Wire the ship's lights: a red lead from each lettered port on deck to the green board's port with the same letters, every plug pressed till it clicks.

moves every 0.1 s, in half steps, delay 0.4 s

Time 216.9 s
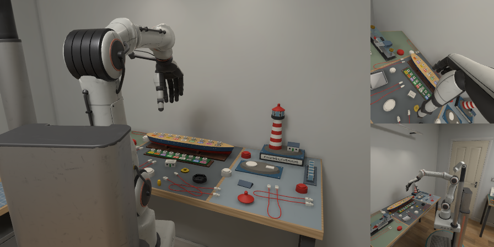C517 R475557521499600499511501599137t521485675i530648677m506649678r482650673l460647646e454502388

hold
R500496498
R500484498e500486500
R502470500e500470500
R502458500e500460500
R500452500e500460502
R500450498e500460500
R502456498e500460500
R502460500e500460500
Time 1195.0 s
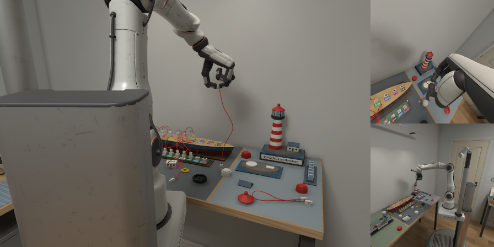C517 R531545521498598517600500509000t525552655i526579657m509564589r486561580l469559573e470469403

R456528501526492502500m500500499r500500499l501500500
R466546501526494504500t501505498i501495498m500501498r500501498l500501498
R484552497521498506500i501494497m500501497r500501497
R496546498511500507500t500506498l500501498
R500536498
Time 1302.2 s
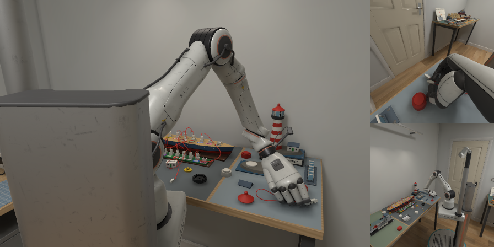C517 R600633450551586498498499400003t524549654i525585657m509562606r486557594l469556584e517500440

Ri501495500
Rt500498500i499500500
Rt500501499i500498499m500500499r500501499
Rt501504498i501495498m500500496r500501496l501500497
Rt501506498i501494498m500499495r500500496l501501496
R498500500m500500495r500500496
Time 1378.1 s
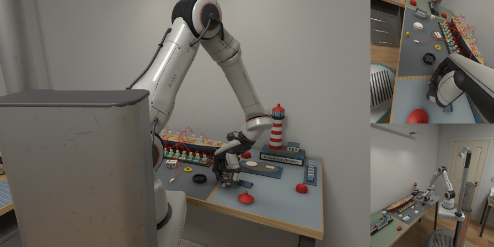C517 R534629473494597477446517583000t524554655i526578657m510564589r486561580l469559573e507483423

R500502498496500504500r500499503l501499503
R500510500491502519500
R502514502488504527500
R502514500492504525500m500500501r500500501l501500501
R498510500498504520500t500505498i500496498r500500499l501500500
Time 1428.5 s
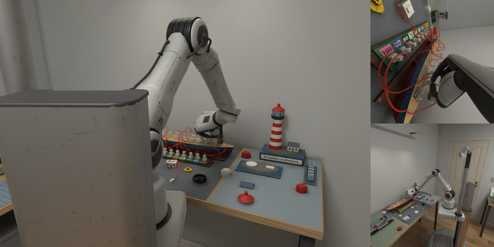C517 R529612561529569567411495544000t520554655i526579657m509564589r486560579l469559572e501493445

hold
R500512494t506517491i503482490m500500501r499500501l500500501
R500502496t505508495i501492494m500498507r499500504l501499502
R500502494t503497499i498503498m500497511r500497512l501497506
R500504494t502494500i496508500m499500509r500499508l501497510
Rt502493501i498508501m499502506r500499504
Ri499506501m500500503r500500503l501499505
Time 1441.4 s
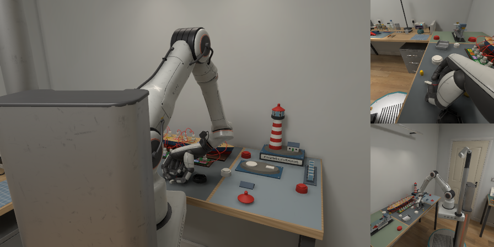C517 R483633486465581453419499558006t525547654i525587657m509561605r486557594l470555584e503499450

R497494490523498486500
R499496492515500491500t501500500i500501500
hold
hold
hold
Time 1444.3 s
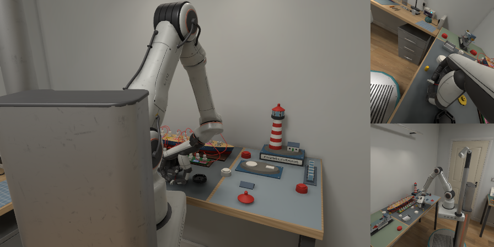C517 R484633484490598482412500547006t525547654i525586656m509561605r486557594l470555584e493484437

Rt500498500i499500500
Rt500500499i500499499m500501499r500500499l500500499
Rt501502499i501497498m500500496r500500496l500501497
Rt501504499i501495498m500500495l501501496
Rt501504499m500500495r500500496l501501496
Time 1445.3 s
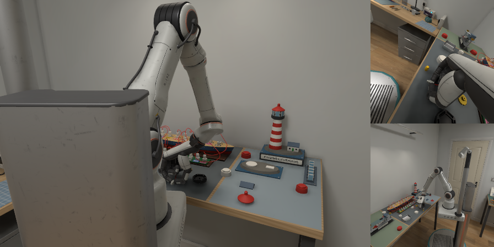C517 R484633484490598482412500547000t524552653i526578656m509562600r486557590l470556580e493484437

R500500498492498505500i501496498m500501496l500501497
R500502500481498510500t501504498i501495498r499502498
R502504502475500512500t501504499i501496498m500502498r499502498
R502504502473502514500t501504499i501496498l500501499
R500504500473500514500t501505499i501495498m500501499r500502498
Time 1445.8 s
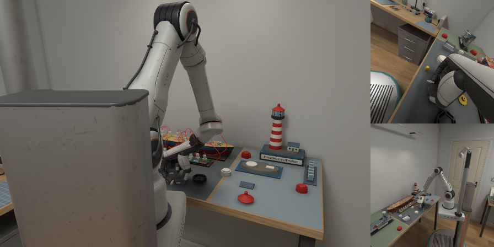C517 R483633484490598482412500547000t524553654i526579656m509562593r486558583l470558575e493484437

R500506498473500514500
R500506496475500512500
R500506496477500512500
R498506496485500509500
R498504496492500505500
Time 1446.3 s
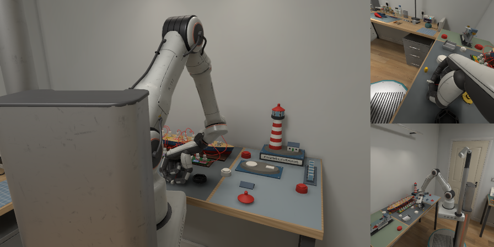C517 R483633484479590461412500547000t524553653i527578656m509564589r486560580l469560572e498493446

R498504494
hold
hold
R498500494
R498492494
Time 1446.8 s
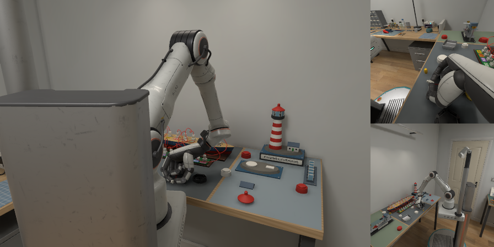C517 R483633483472580447412500547000t525553653i527579656m509564589r486561579l469560572e502501453

R498480494
R500468498t500504499
R508454505506502498500t500502499i500497499
R517440513514504495500m500499502r500499502l501499502
R525426518525512492500m500499504r500499503l501498503
R532418524535520491500m500499504r500499503
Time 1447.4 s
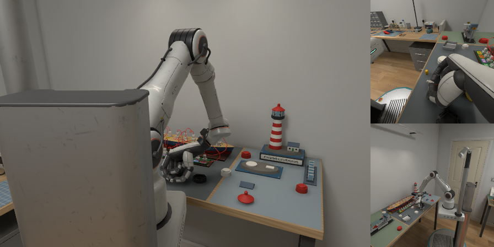C517 R483630483472580447412500547000t525553654i527579656m509564589r486561579l469560572e501499452

R536418525545526488500m500499503r500500502l501499502
R536424527551530486500
R536432529555532482500
R539442531554530476500
R539452539550526466500t501504499i501496498m500501499r499500499l500500499
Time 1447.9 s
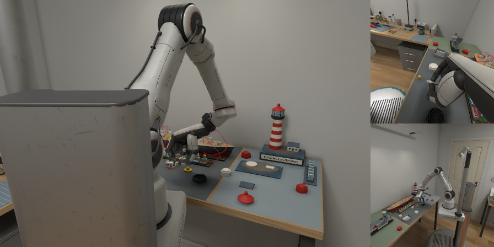C517 R489612489474592470418495556000t524553654i526579657m509563593r486559583l469558575e496485437

R542458549547524460500i501495498m500501498r499501498l500501498
R545464557541520455500t501505498m500501497r500501497
R549468562534516451500i501494497m500501497r500501497l500501498
R547474563523512456500t501506498
R540482555513508465500
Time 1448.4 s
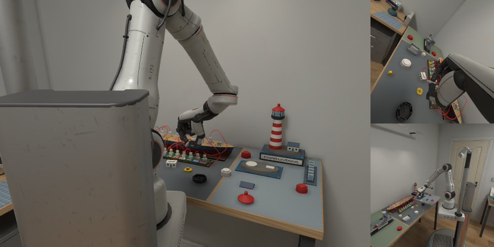C517 R502596502497597523432481571000t524553654i526579657m509563593r486560583l469558575e482471410

R523490534506504479500m500500499
hold
R498498502t501505498r500501499l500500499
Rt500503499i500497499l501500500
Rt500502499m500499502r500500501l501500501
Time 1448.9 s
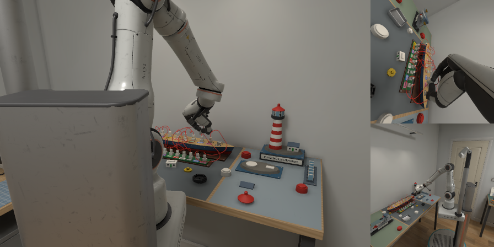C517 R517589518536584541435490576000t524553654i526578657m509564590r486561580l469559573e474469404

R500500500m500499504r500499503l501499503
R500500502502500500500r500499503
R500500502t501503499m500500503r500499502l501499502
hold
R500500500
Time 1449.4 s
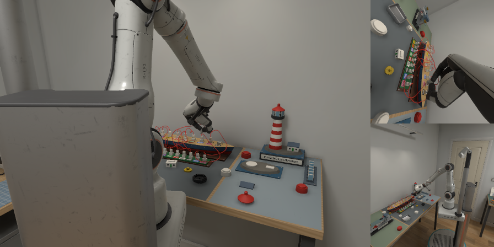C517 R517589519537583542435491576000t524553654i526579657m510563590r486561581l469559573e474469404

hold
hold
R505486508500502504500
R511476517503506508500
R520482529499510518500
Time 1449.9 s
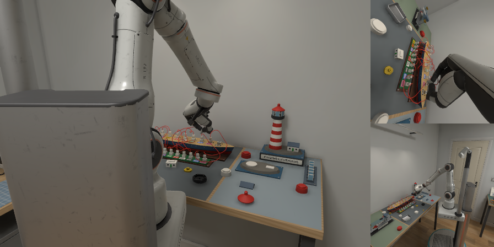C517 R517589520537583542435490576000t524552654i526579657m510563594r486560583l470558576e475469404

R525494536494516529500
R532506546489522539500
R534514550487524543500r500500501l500500501
R534522552483524543500
R532526550481526544500i501496498
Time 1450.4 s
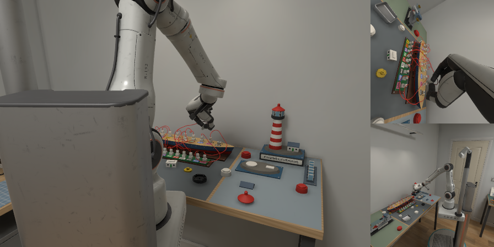C517 R520586524531586540441484579000t524552654i526579657m510563594r486560583l470558576e476469406

R532532550481528542500t501504498m500500499r500500499l501500499
R532538550481528540500t501505498i501495497m500500498r499501497l501501498
R532546550479528538500i501496498
R532552550477528536500m500501498r500501498l500501498
R528556546478526530500i501495497m500501498r500501498
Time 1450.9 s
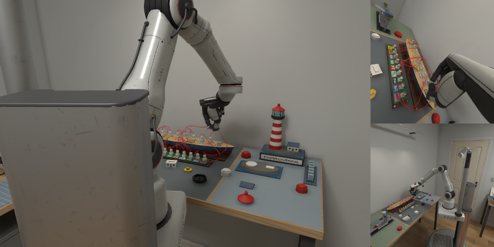C517 R527593537500598521470480593000t524552654i526578657m510563594r486560584l469558576e490477424

R521556538484522521500t501506498i501494497m500501498
R512546525491514513500r500500498l500501499
R505534514496506504500m500500499
R502516506500504500500
Rt501505498
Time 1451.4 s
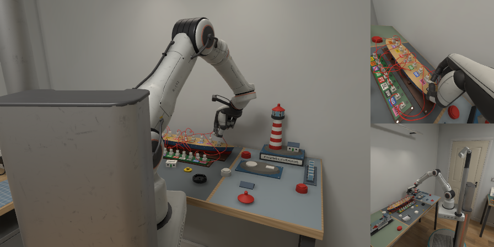C517 R534607550470595503498497600000t524553654i526578657m510564591r486561581l469559573e505493442

R498498498t500503499i500496498
Ri500497498m500499502r500500502l501499502
Rm499499503r500499503l501498503
Rm499499504r500499503
R498496498t501503499r500499502l501499502
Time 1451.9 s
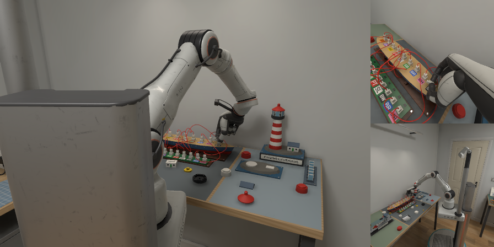C517 R536614552465594501503500600000t524553654i527578657m510564590r486561580l469560572e509501448

R498496496
hold
hold
hold
hold
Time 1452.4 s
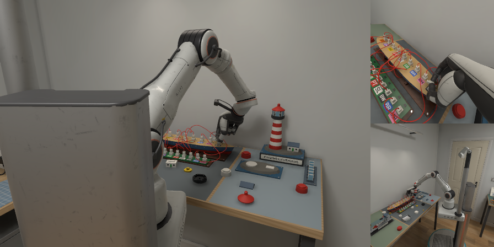C517 R536614552466594501504500600000t524553654i526579657m509562593r486559583l469557576e509500448

R498504500500498500500
R498508500
R498510500
R500506500
R500506498
R498506498
R496508498
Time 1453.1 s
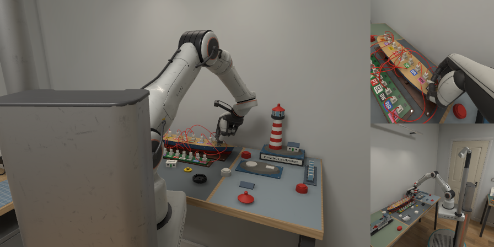C517 R535615552466594501503500600000t524553654i526579657m509562594r486559584l469557576e509501448

R496510498500500502500
R496510496499500514500t500504499i500496499m500501500r500500499l500501499
R498510496500500528500t500505498m500501498r499501498l500501498
R498510496501500534500i501495499m500501497r499501497l500501498
R498510496499500536500t501506498i501494498r500501497l500501498
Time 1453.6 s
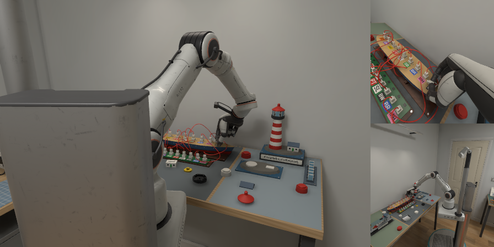C517 R535617553466594501503500600000t525553654i526578656m509562594r486559584l469557576e509502449

R496510496499500536500m500501498r500501498
R498506496500500532500
R498506496502500520500r500501499l501500499
hold
hold
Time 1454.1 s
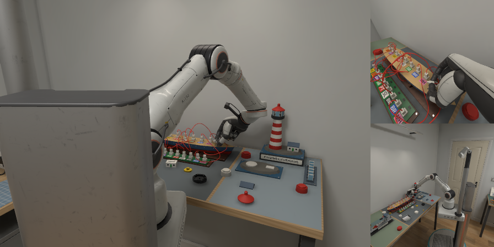C517 R534617553443582502503500600000t525553654i526578656m509564591r486560581l469559573e516511451

R496502496t501509497i502492497l501500501
Rt502516493i503485492m500499502r500499502l501499502
Rt503525487i504477486
Rt503525486i504476485m500499500r499500500l501500500
Rm500500499r499501498l500501499
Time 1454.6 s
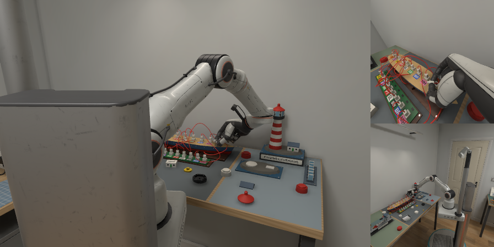C517 R534617553433575502503499600000t525553654i526578656m509564590r486561580l469559572e521518452

R498500496m500501498
R498498496
R498494498t504525486
R498484498
R498472498t504522488i504479487m500500499r500501498l500500499
